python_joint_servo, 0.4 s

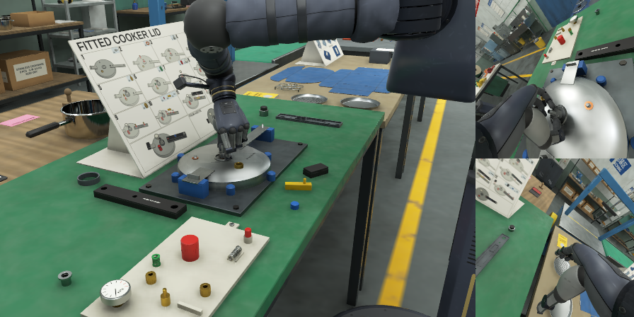R joints 92 102 -83 124 -100 64 -155, 417 -437 254, 0 0 -100, 100 0 0, 96, tips 15 -12 123, 21 106 124, 4 106 125, -13 107 122, -28 104 102. L joints 85 33 -112 90 98 -100 -162, 446 235 47, 0 0 -100, 78 -63 0, 14, tips 18 -27 106, 18 -66 108, 7 -45 63, -10 -43 56, -22 -42 51. Torso joints 755. Camera -137 1005 457, 53 -75 -39, -82 -58 -1
right.servo_j([1.606, 1.776, -1.448, 2.169, -1.750, 1.112, -2.700])
right.gripper.move(0.096)
right.move_thumb(0.015, -0.012, 0.123)
right.move_index(0.021, 0.106, 0.124)
right.move_middle(0.004, 0.106, 0.125)
right.move_ring(-0.013, 0.107, 0.122)
right.move_little(-0.028, 0.104, 0.102)
left.servo_j([1.488, 0.573, -1.962, 1.568, 1.710, -1.749, -2.825])
left.gripper.move(0.014)
left.move_thumb(0.018, -0.027, 0.106)
left.move_index(0.018, -0.066, 0.108)
left.move_middle(0.007, -0.045, 0.063)
left.move_ring(-0.010, -0.043, 0.056)
left.move_little(-0.022, -0.042, 0.051)
torso.move(0.755)

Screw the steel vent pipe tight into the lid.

right.servo_j([1.608, 1.777, -1.446, 2.168, -1.747, 1.115, -2.701])
left.servo_j([1.439, 0.678, -1.875, 1.429, 2.005, -1.616, -2.350])
left.gripper.move(0.013)
left.move_thumb(0.018, -0.028, 0.106)
left.move_index(0.018, -0.066, 0.109)
left.move_middle(0.007, -0.045, 0.069)
left.move_ring(-0.010, -0.041, 0.060)
left.move_little(-0.022, -0.040, 0.055)
torso.move(0.753)
